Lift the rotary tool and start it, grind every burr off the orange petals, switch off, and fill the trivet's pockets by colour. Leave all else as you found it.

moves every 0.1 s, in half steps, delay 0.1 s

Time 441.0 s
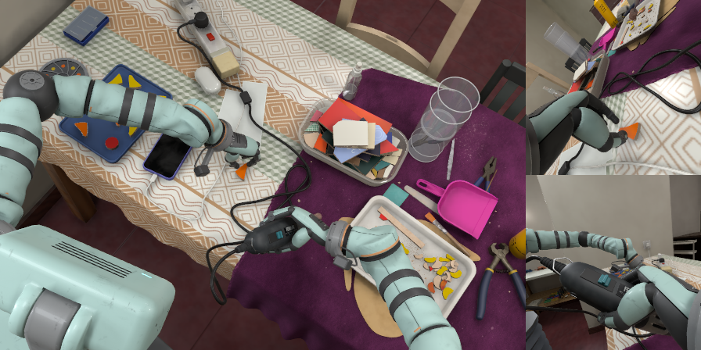C564 R524749336416547474462482591022t511517604i517556606m502549604e579703261 L514781388500600500401500486010t513477603i513444604m505464562e419717385

L496496495500514500500
hold
hold
hold
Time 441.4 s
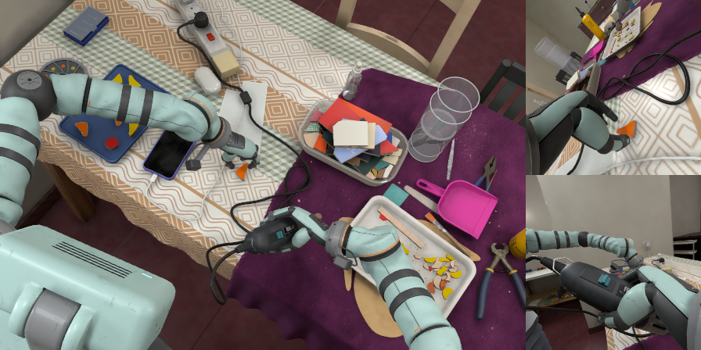C564 R524749336416547474462482591022t511517604i517556606m502549604e578703261 L513781388500600500400500498016t513481604i513440605m505464562e419717385

hold
hold
L499498496
hold
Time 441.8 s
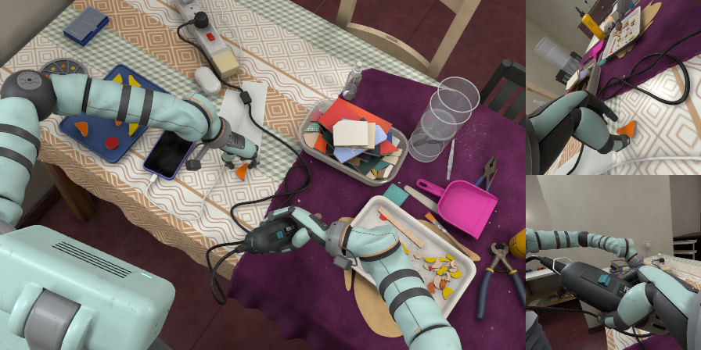C564 R524749336416547474462482591022t511517604i517556606m502549604e578703261 L513781388500600500400500498016t513481604i513440605m505464562e419717385

hold
hold
L497506497
L497514497
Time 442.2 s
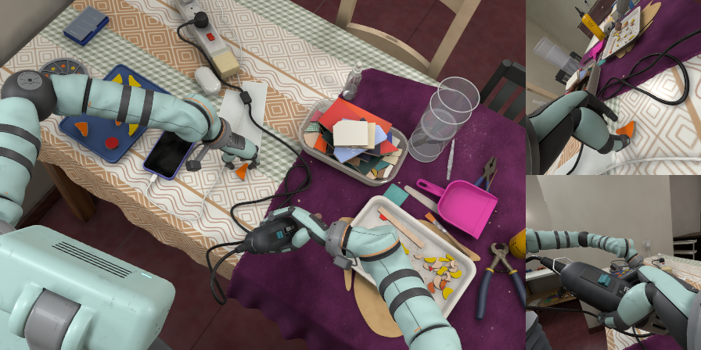C564 R524749336416547474462482591022t511517604i517556606m502549604e578703261 L513782387500600500400500498016t513481604i513440605m505464562e419717385

L497518497
L497518497
L499512498
L499506498
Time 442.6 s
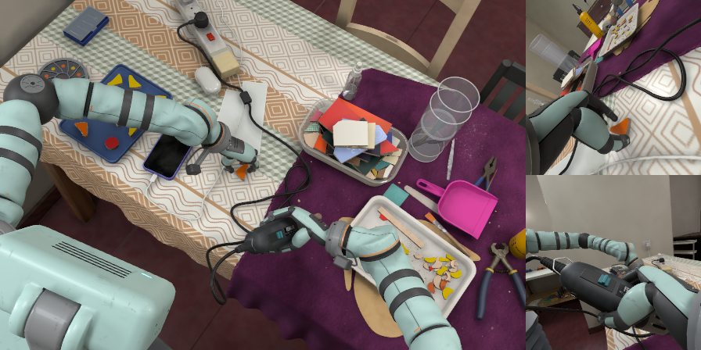C564 R524749336416547474462482591022t511517604i517556606m502549604e578703261 L513786387500600500400500498016t513481604i513440605m505464562e419719385

L497502497
hold
hold
hold
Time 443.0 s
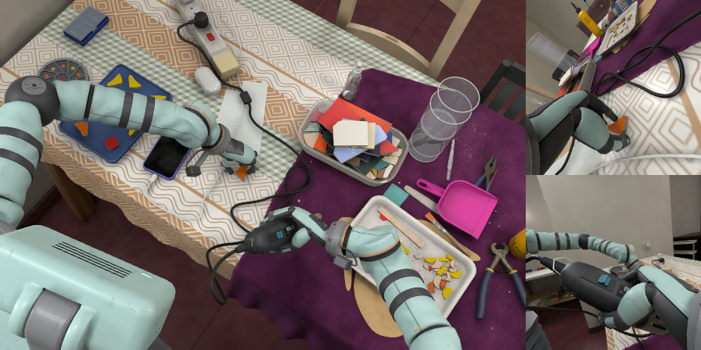C564 R524749336416547474462482591022t511517604i517556606m502549604e579703261 L513787387500600500400500498016t513481604i513440605m505464562e419720385

Lt500496500i500504500
hold
Lt500496500i500504500
Lt500497500i500505500
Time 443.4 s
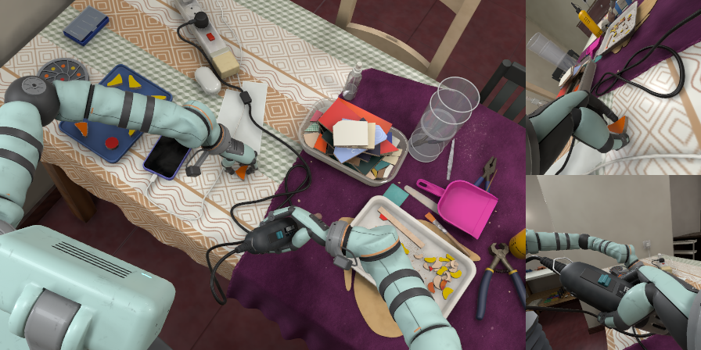C564 R524749336416547474462482591022t511517604i517556606m502549604e579703261 L513787387500600500400500498012t513478604i513443605m505464562e419720385

Lt500501500i500503500
Lt500497499i501503499m500500499
Lm500500498
Lt500495499i500503499m500500497
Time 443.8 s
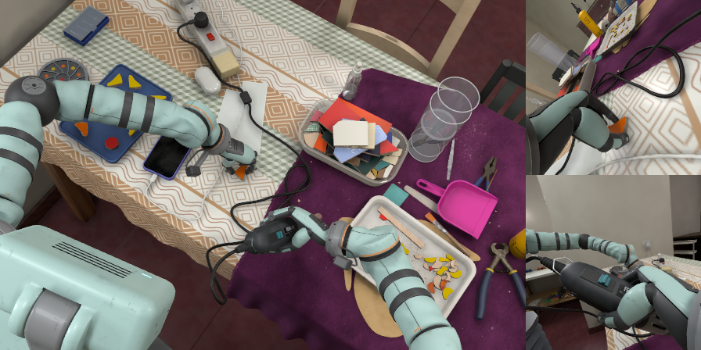C564 R524749336416547474462482591022t511517604i517556606m502549604e578703261 L513787387500600500400500498011t513478604i513445605m505464562e419720385

hold
Lm500500497
hold
hold
